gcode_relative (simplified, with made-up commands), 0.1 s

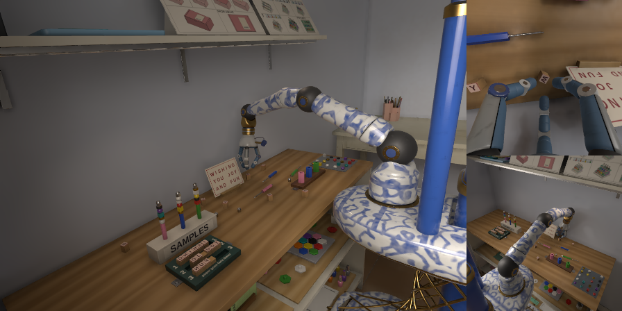R 672 -9 66, -4 19 -98, 52 84 14, 31, tips 0 -23 146, 21 12 147, -20 12 147. Base. Camera -117 965 546, 63 -70 -32, -76 -64 -9

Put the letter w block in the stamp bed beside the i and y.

G91 G1 X-1.1 Y0.2 Z-4.0 A0.1 B0.5 C-0.5 S31.2
